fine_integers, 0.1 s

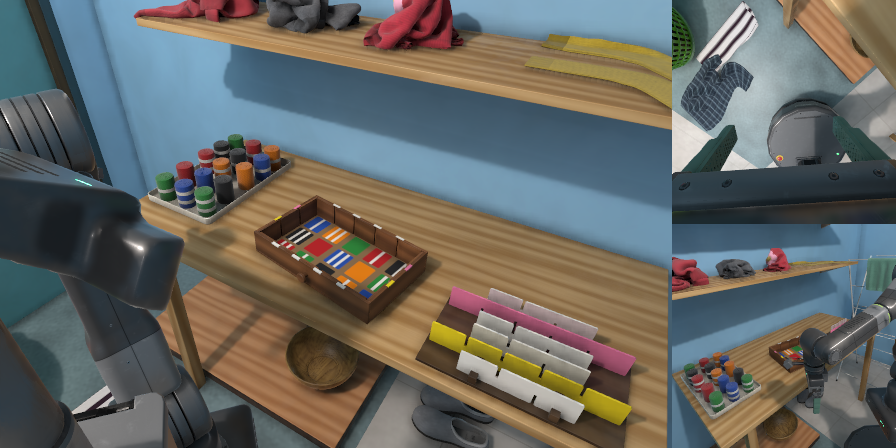R 490 118 137, 0 0 -100, 0 -100 0, 110. Base. Camera -371 -151 768, 77 -23 -60, -28 -96 1
49040,11844,13680,-31407,-2,-42,11000,0,0,0

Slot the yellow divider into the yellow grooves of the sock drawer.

49080,11842,13642,-31407,-1,-16,11000,1031,-788,-891
